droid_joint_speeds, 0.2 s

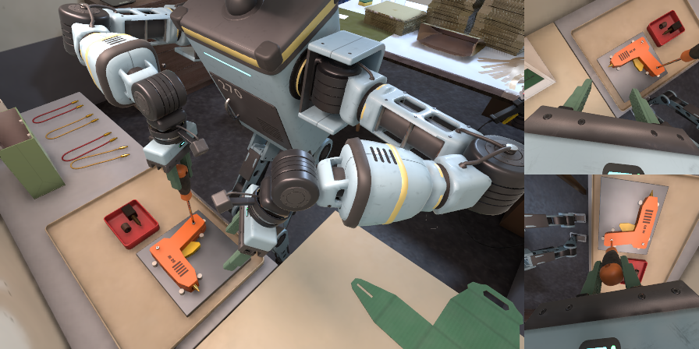R joints 128 -3 -95 91 -76 84 163, 396 103 223, 0 1 -100, 94 34 0, 32. L joints 117 85 -91 132 -91 61 4, 426 304 206, 36 -34 -87, -70 -72 -1, 68. Torso joints 424. Base. Camera 606 555 712, -50 -49 -71, -70 71 1

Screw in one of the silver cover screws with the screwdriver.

[-0.07, 0.01, 0.12, -0.03, -0.05, 0.14, -1.38, 0.99, 0.00, -0.01, 0.00, -0.01, 0.00, 0.00, 0.00, 0.38, 0.000, 0.000, 0.000, 0.00]
